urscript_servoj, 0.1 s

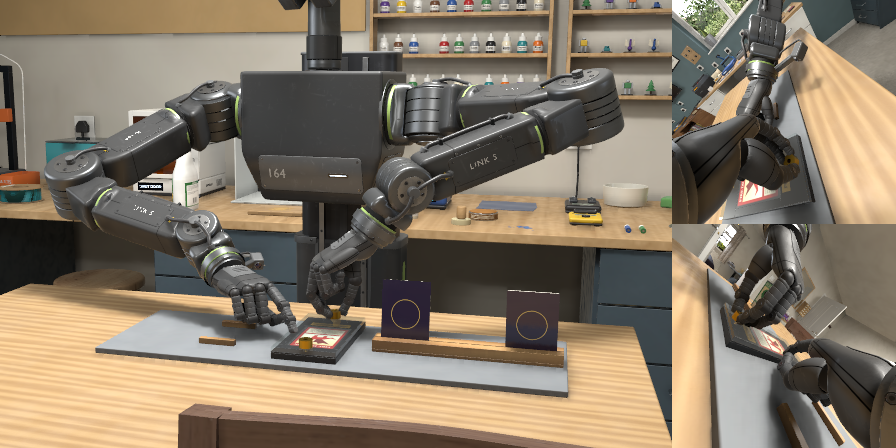R joints 66 30 -95 108 12 -29 61, 484 79 4, 26 37 -89, 52 73 45, 0, tips 28 65 79, 24 92 102, 4 34 54, -8 32 50, -19 31 46. L joints 103 62 -122 123 92 -34 -12, 420 155 36, -1 1 -100, -38 93 2, 9, tips 16 -28 104, 20 -51 105, 5 -49 105, -8 -34 48, -18 -34 44. Torso joints 677. Base. Camera 1484 536 354, -93 -33 -17, -34 94 0
servoj([1.1488, 0.5318, -1.6608, 1.8763, 0.2115, -0.5042, 1.0594]) # right
rq_move(255) # right
set_thumb([0.028, 0.065, 0.079]) # right
set_index([0.024, 0.092, 0.102]) # right
set_middle([0.004, 0.034, 0.054]) # right
set_ring([-0.008, 0.032, 0.050]) # right
set_little([-0.019, 0.031, 0.046]) # right
servoj([1.7970, 1.0787, -2.1259, 2.1465, 1.5984, -0.5941, -0.2152]) # left
rq_move(227) # left
set_thumb([0.016, -0.028, 0.104]) # left
set_index([0.020, -0.051, 0.105]) # left
set_middle([0.005, -0.049, 0.105]) # left
set_ring([-0.008, -0.034, 0.048]) # left
set_little([-0.018, -0.034, 0.044]) # left
set_torso([0.677])
set_base([0.000, 0.000, 0.0000])

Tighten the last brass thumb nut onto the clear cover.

servoj([1.1599, 0.5235, -1.6762, 1.8663, 0.2312, -0.5143, 1.0542]) # right
set_thumb([0.027, 0.066, 0.079]) # right
set_index([0.022, 0.076, 0.105]) # right
set_ring([-0.008, 0.031, 0.050]) # right
servoj([1.6849, 1.0100, -1.9806, 1.9627, 2.0630, -0.8289, -1.0075]) # left
rq_move(255) # left
set_thumb([0.012, -0.043, 0.098]) # left
set_index([0.019, -0.043, 0.102]) # left
set_middle([0.005, -0.040, 0.100]) # left
set_ring([-0.008, -0.035, 0.048]) # left
